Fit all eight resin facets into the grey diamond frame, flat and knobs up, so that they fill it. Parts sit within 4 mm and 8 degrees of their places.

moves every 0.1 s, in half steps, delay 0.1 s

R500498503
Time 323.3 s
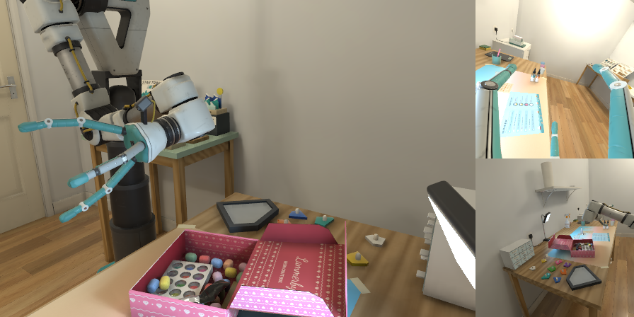C517 R427549380432518429431516570175t500404700i583548700m417548700e405550489

R501496504500496500500t500506500i495497500m505497500
R501494507501490502500t500512500i490494500m510494500
R502490512504478507500t500512500i490494500m510494500
R504486517505462512500t500511500i491495500m509495500
R506480523505442522500t500511500i490495500m510495500
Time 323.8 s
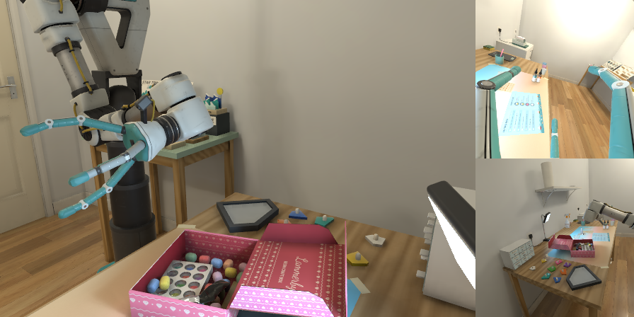C517 R428549381435518426428515567157t500415700i574542700m426542700e402551490

R509474529504424530500t500511500i490495500m510495500e337530539
R511468535499410543500t500511500i491495500m509495500e289522522
R515466537492400553500t500511500i491494500m509494500e248502491
R518464537482394562500t500511500i491494500m509494500
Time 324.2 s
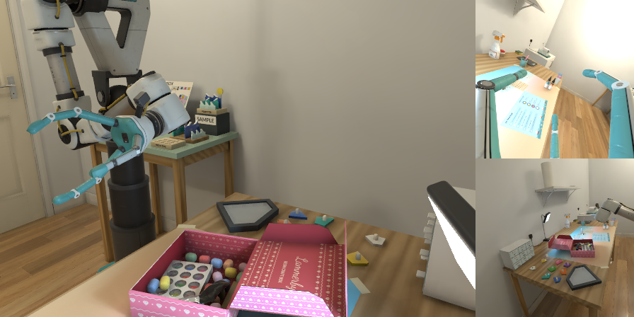C517 R431546382463513408407501537131t500429700i562536700m438536700e380555497

R521464537471394568500t500511500i490494500m510494500
R524464538461398572500t500511500i490495500m510495500
R528464537452402574500t500511500i490495500m510495500
R531464537444408573500t500511500i490494500m510494500
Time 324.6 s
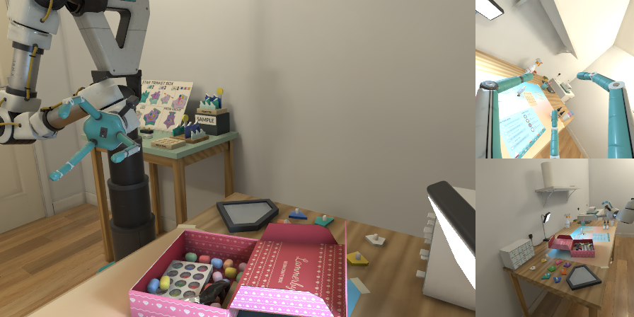C517 R437539387517497401407468485103t500443700i551529700m449529700e338549488

R534464534434414571500t500503500i497498500m503498500
R537462532426420567500t500510499i488493499m512493499
R541462531418424564500t500503500i498499500m502499500
R546462530414430559500t500501500
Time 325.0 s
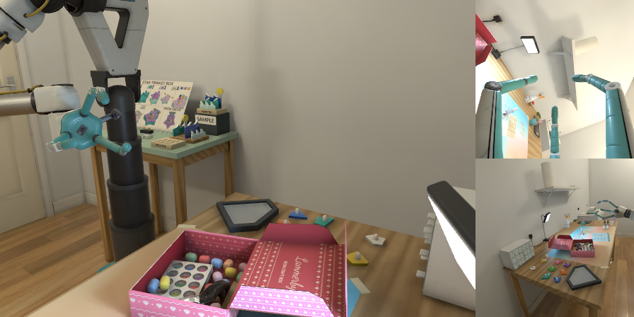C517 R444532393564483425441427465083t500452700i542524700m458524700e310525465

R550462531409436553500t500499500i501500500m499500500e482376382
R554462530405442545500e508386381
R559460534400444539500e528390380
R564460536395448533500i499500500m501500500e543404389
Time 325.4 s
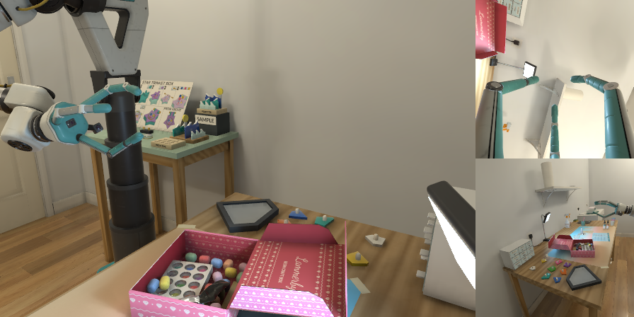C517 R454526400591480463476403492077t500455699i539522699m461522699e305505446

R568458537390450527500
R569460539386454520500
R571460542387458514500
R573462543386460510500
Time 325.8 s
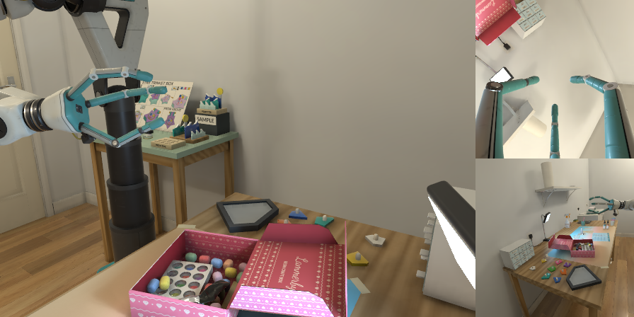C517 R465520407599486500487411543075t500456699i538522699m462522699e313494430

R575464547385462505500
R577466548383462501500
R579468548382464499500
R581470550382464496500
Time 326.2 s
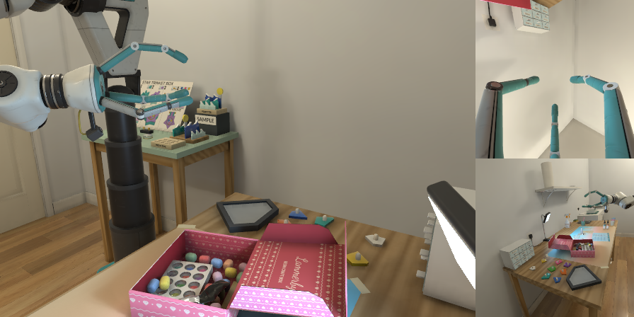C517 R477516415597499526477451584075t500456699i538522699m462522699e323491421

R582470551383462494500
R585472552383462494500
R586472553383462494500
R587474555383460494500
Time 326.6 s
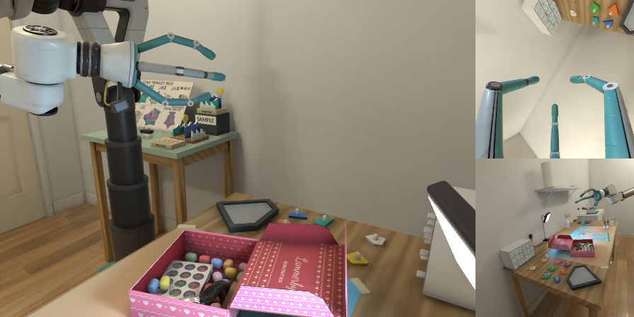C517 R489513424590518540458509590075t500456699i538522699m462522699e337489413

R589474556383460494500
R593476558383460494500
R595476561384458495500
R598478564385458497500
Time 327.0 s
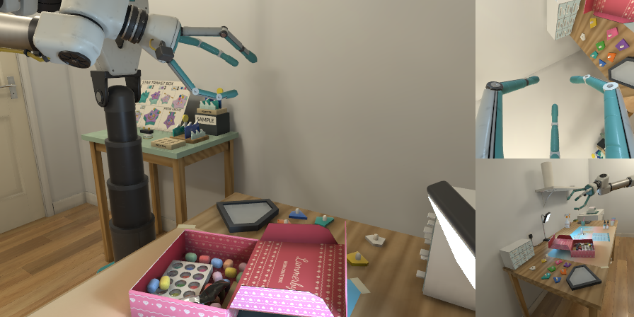C517 R503511432582541540443560557075t500456699i538522699m462522699e354481406

R600480567385458500500e649402482
R605482569385460502500e664390496
R610482572383460506500
R610482572386462510500
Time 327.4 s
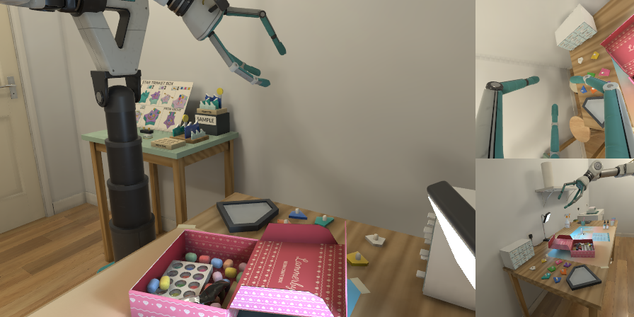C517 R518510442575561526437578498075t500456699i538522699m462522699e379467402

R610482572392464514500
R599484566406470516500
R584486557423474517500
R563490544440480516500
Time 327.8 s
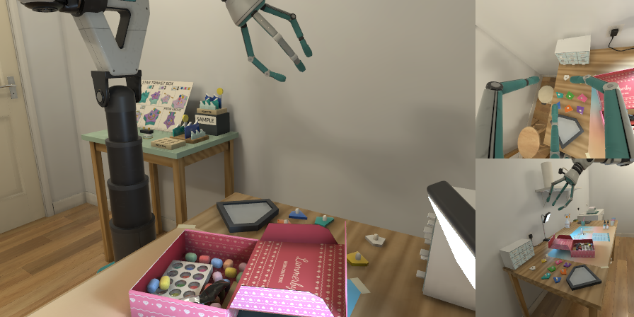C517 R535509451567574501439556444075t500456699i538522699m462522699e409450409

R543492532459486513500
R525496521476492509500
R512496511488496505500
hold
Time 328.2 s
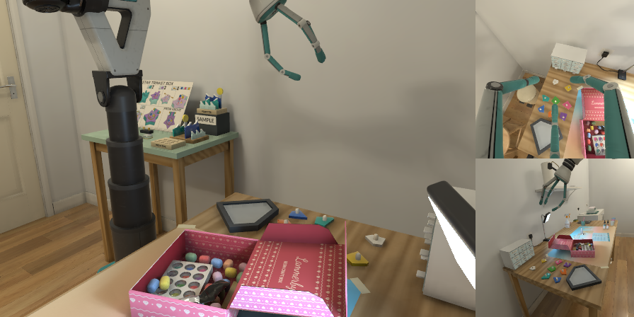C517 R544508455562578486441533426075t500456699i538522699m462522699e424442418

hold
hold
R499498506
hold
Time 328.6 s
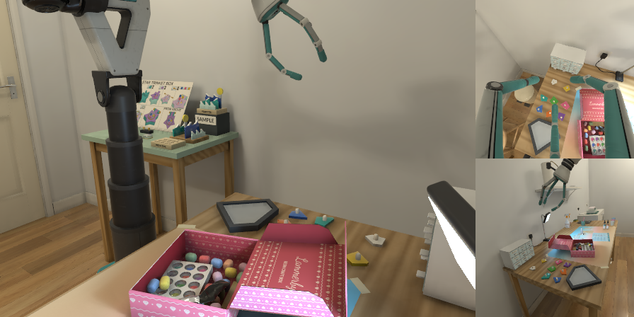C517 R544508455561578485442531425075t500456699i538522699m462522699e425442419

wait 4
R501496507
hold
hold
hold
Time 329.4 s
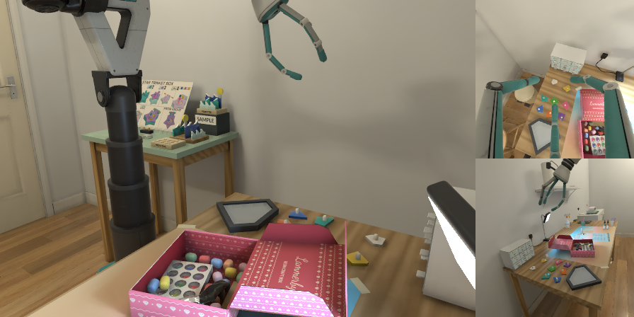C517 R544508456561578485442531425075t500456699i538522699m462522699e426441419

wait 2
R498502504
R498510504e497516497
R498520504e499532496
R500530503e499546496
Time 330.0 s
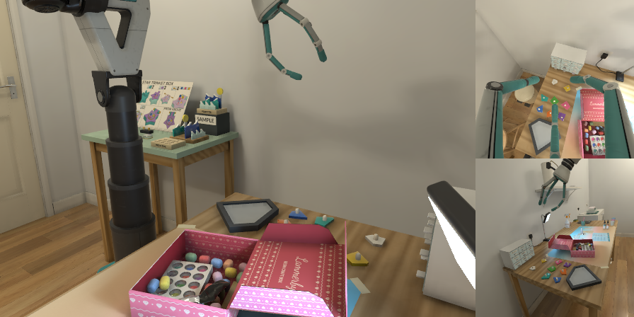C517 R544508456561578485442531425075t500456699i538522699m462522699e426442419

R500538503e499558496
R500546503e499568496
R500554503e501576494
R500564503e501578494
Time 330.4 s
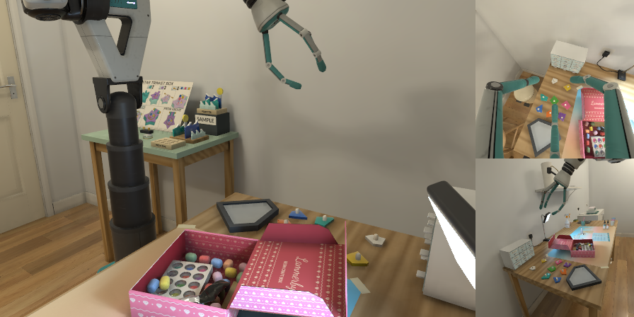C517 R544514456561578485442531425075t500456699i538522699m462522699e426450419

R501568504e501580494
R501568504e501580494
R500564503e501578494
R500564503e499576493
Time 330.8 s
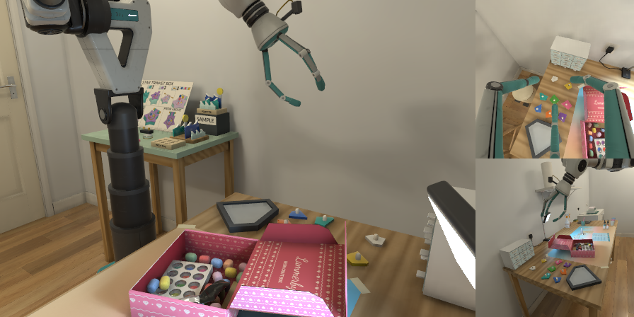C517 R544525456561578485442531425075t500456699i538522699m462522699e426462418

R500562503e502576493
R500562503e502576493
R500560503e504576492
R500562503e504576492
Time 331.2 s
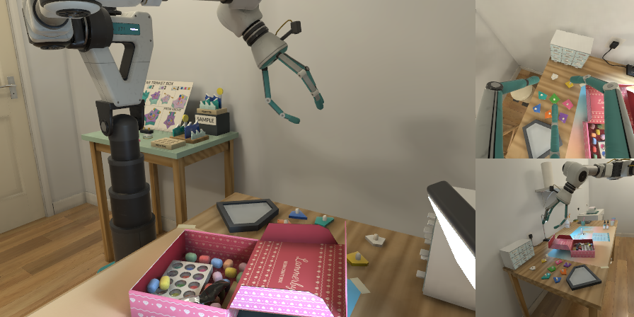C517 R544535456561578485442532425075t500456699i538522699m462522699e427473417

R500560503e504572492
R501554504e504564492
R501550504e504562492
R500548503e504558492
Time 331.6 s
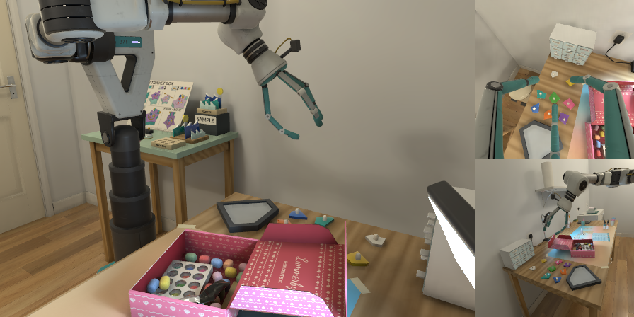C517 R545545456561578485442532425075t500456699i538522699m462522699e427484416

R500546503e504556492
R498542501e504552492
R500540503e505550491
R500546503501500502500e507558489
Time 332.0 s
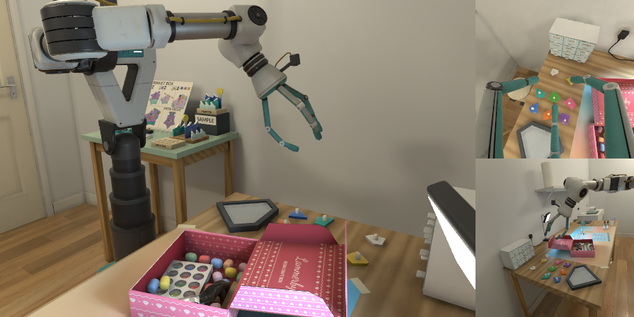C517 R545553456561578485442531425075t500456699i538522699m462522699e428493415

R500554503e508568488
R500556503e507570486
R500554503e507568486
R500550503e508564488
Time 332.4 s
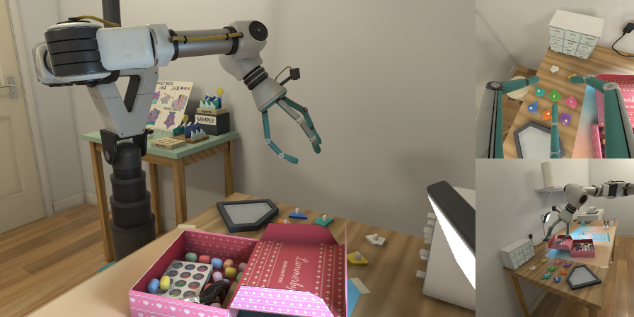C517 R545561456560578486441532425075t500456699i538522699m462522699e429502413

R500546503e508560488
R500546503e510560487
R500552503e510566484
R500556503e512572483
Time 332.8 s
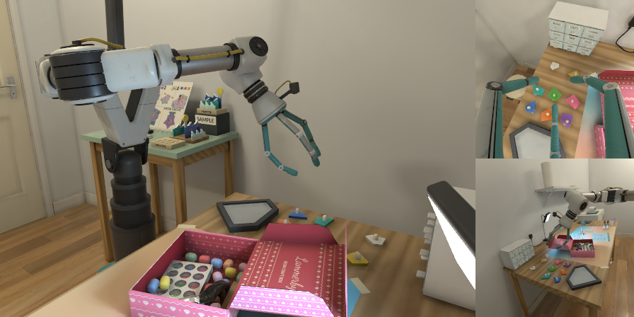C517 R545569456561578486441532425075t500456699i538522699m462522699e431512412

R500558503e513574481
R500558503e513576481
R500556503e514574483
R500552503e514572483
